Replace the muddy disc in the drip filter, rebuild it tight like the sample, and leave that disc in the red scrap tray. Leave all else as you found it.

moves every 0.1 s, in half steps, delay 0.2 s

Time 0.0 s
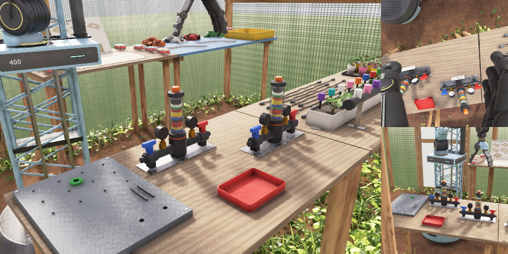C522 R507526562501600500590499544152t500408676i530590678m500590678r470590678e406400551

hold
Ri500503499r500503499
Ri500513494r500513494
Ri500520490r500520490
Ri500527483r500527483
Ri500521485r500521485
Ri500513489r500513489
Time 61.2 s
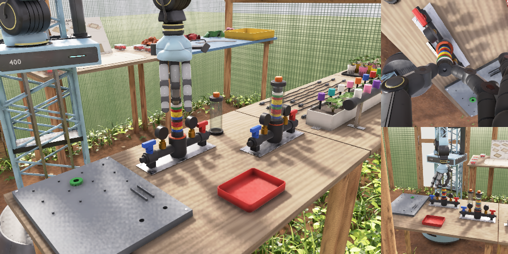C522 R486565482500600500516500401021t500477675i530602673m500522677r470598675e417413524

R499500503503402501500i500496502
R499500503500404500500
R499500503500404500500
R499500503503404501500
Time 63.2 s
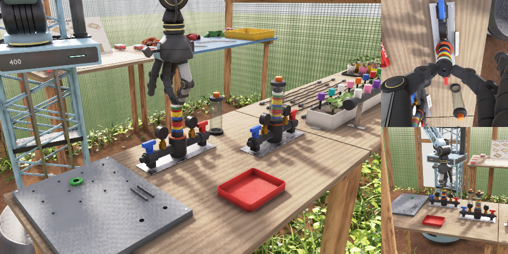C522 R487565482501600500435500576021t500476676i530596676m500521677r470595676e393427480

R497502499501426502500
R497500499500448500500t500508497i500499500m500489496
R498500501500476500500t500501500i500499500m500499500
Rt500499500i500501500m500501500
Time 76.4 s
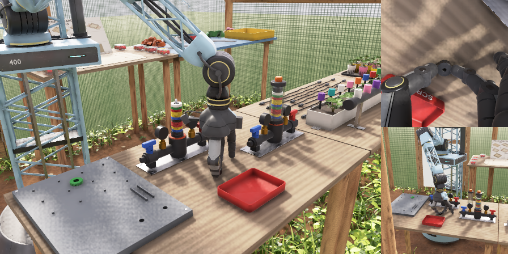C522 R515609454500600500525500597022t500476676i530595676m500521677r470594676e426468473

R498502501t500499500
Rm500501499
Rt500497500i500502499m500502500r500502499
Rt500493500i500511494m500506500r500511495
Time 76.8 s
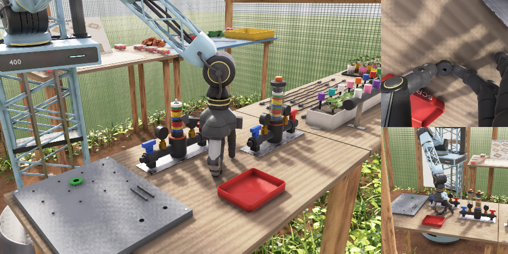C522 R515609454500600500525500597026t500474676i530595676m500523678r470594676e426468473

Rt500492500i500519489m500506500r500520489
Rt500492500i500520488
R500498500t500494500i500517488r500515490
R500484500t500492501i500511492m500504501r500511492
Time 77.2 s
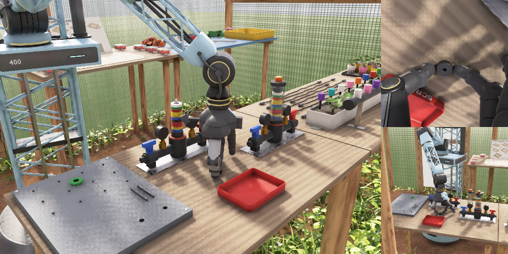C522 R515609454500600500525500597037t500469675i530608669m500529677r470608669e426468473

R500464500t500496501i500507494r500509493
R498436501500496500500t500500501i500504497r500506495
R497416502500488500500t500502500i500502498m500501500
R493402504500476500500
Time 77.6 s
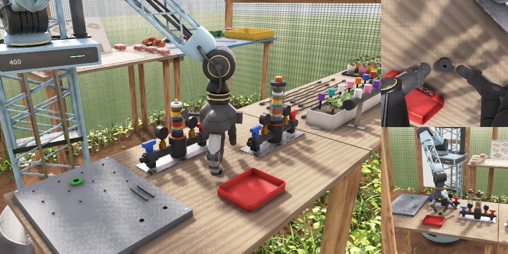C522 R515606454500600500525500597046t500462676i530622659m500532678r470621660e425466473

R491396508500466500500i500501499
R489394509502458499500
R487396513503454501500
R482402517501452502500e454454499
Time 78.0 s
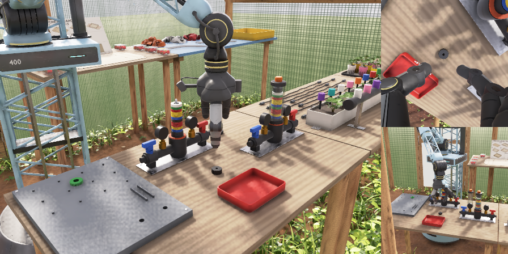C522 R514582456501600499504501600046t500464676i530625657m500533678r470624657e418453475

R473412525501452502500
R457432540501452502500
R442452557501452502500
R431470569501452502500
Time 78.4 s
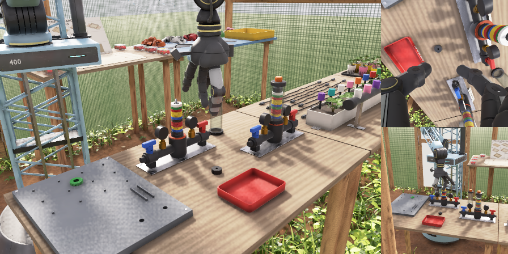C522 R508562461501600500468501595046t500464676i530625656m500533678r470624657e407441475

R427484572501454502500
R435498564503462501500
R446510552503472501500
R464536536501484502500
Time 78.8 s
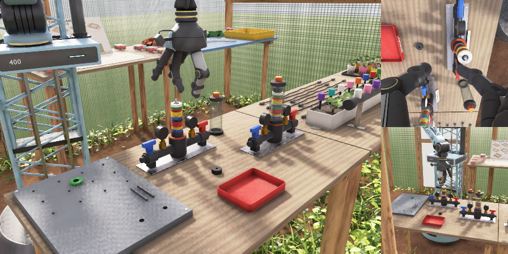C522 R494556475500600499437501577046t500464676i530625656m500533678r470624657e395429478

R478558521501492502500
R490558511
R497540502
R498518501
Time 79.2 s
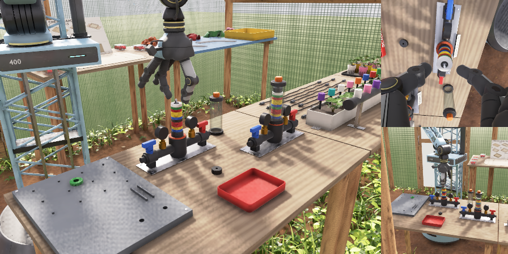C522 R486565482500600500428500569046t500464676i530625656m500533678r470624657e392427478

R500506500
hold
hold
R501500497
R502500496t500502500m500498500
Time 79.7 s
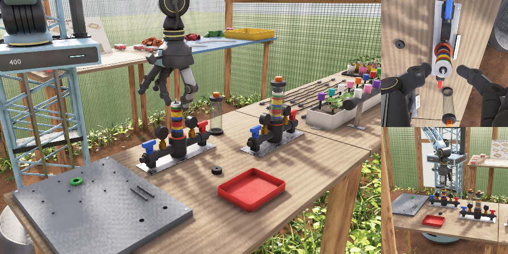C522 R486569482500600500428500570046t500464676i530625656m500533678r470624657e394430477

Rt500506500m500495500
Rt500509500m500495500
Rt500506500m500495500
Rt500506500m500495500
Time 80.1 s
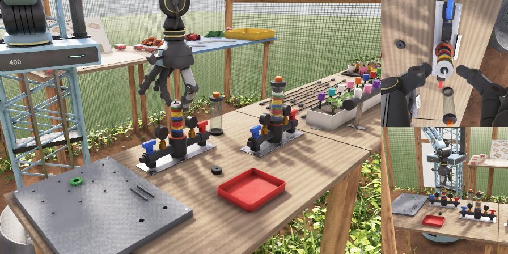C522 R487569482500600500428500570042t500466676i530625656m500531678r470624657e394430477

Rt500504500m500495500
Rt500503499i500499501m500496499r500500501
Rt500506498i500494505m500492497r500495504
Rt500508497i500493506m500488496r500493506
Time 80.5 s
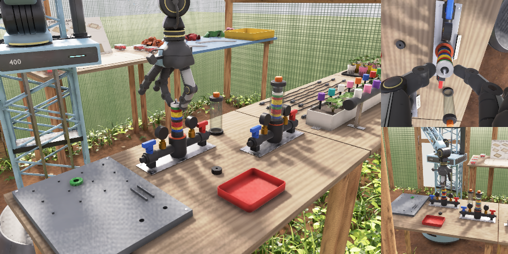C522 R487569482500600500428500570030t500472676i530625656m500526678r470624657e394430477

R499498498i500492506r500490508
R499494498t500508498i500492506r500493505
R500480500i500492506r500495503
R502466499i500492505e485490503
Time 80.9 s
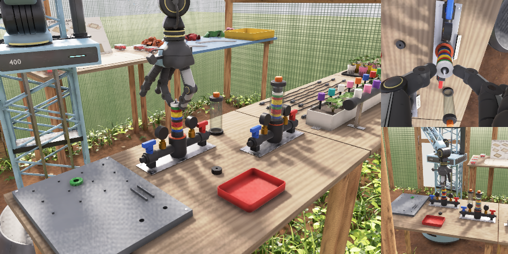C522 R487569482500600500428500570027t500474675i530618662m500525678r470614666e394430477

R507452493500504500500i500492505r500501499
R518450481500512500500i500492505
R541466461500522500500i500492505
R564484441500532500500i500492505
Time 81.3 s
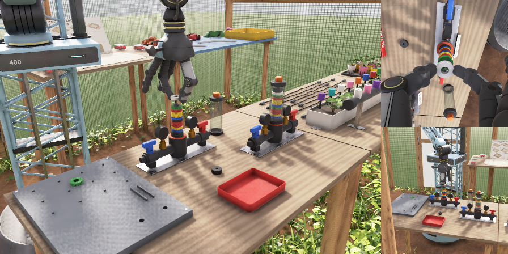C522 R487564482500600500429500570027t500474676i530609668m500525678r470604673e391428478

R576500426500542500500i500492504
R576510426500548500500
R565532436499550498500
R553556449497550499500
